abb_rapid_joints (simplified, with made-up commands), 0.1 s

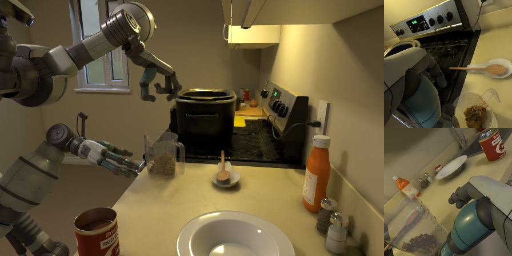R joints 24 7 -55 141 -60 -88 119, 498 45 65, 82 43 -39, 47 -89 0, 119, tips 22 -14 151, 30 129 154, 6 130 154. L joints 151 36 -106 126 86 -101 126, 595 97 260, -1 1 -100, -74 -68 0, 24, tips 24 -28 133, 25 -89 135, 9 -55 93. Torso joints 446. Camera 820 -718 393, -14 96 -26, 99 15 0
T_ROB_R: MoveAbsJ [24.1,7.1,-55.4,140.8,-59.8,-88.3,118.5], v10, fine, tool0;
T_ROB_R: g_MoveTo 119.0;
T_ROB_R: Set_thumb [21.5,-14.0,151.5];
T_ROB_R: Set_index [30.3,129.3,153.6];
T_ROB_R: Set_middle [6.0,130.2,154.4];
T_ROB_L: MoveAbsJ [150.9,35.6,-106.4,125.5,86.0,-101.0,125.8], v10, fine, tool0;
T_ROB_L: g_MoveTo 23.7;
T_ROB_L: Set_thumb [24.0,-27.7,133.2];
T_ROB_L: Set_index [25.3,-88.7,135.4];
T_ROB_L: Set_middle [8.8,-54.8,92.8];
Set_torso [445.8];

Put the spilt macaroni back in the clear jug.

Stop;
